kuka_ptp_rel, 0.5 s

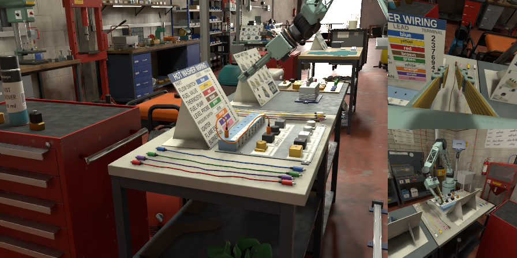R joints 57 39 93 70 44 -112, 733 -676 1051, 76 4 -65, 5 -100 0, 26. Torso joints 46. Base. Camera 231 980 1315, 40 -87 -28, -91 -41 -3

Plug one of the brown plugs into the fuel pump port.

PTP_REL {A1 -2.44, A2 5.59, A3 -3.79, A4 5.76, A5 -2.51, A6 -2.44}
